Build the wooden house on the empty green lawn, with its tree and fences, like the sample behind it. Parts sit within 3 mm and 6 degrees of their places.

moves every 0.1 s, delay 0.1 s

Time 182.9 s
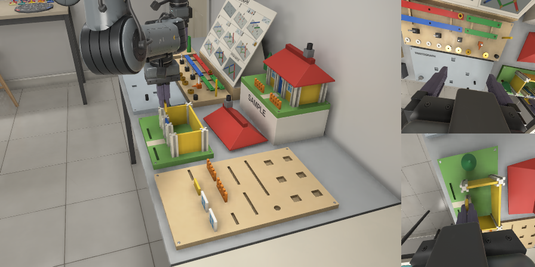C533 R471626481500600499596500529005e462550397 L480606565500600500530500404094e397550529

R498507504
R500505501
R500503500
R500502499
hold
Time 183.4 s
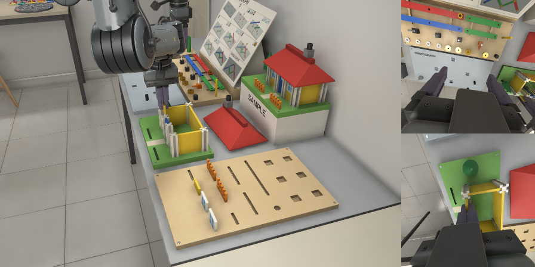C533 R470629483500600500596500529005e465551400 L480606565500600500530500404094e397550529

hold
hold
R499501500501500500504
R499502500501501500500
R500505500
R500508500
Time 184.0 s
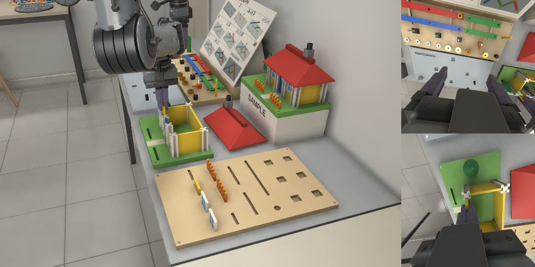C533 R470630483500600500596500529005e466551399 L480606565500600500530500404094e397550529

R500512500
R500517500
R500522500
R500525500
R500525500
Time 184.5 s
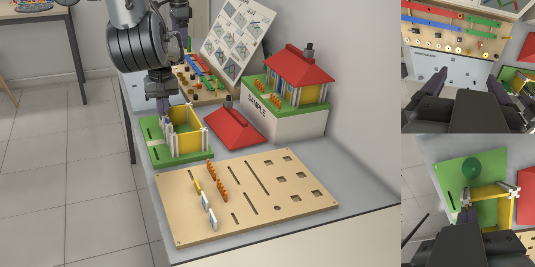C533 R470639483500600500596500529005e471550401 L480606565500600500530500404094e397550529

R500522500
R500515500
R500509500
R500504500
hold
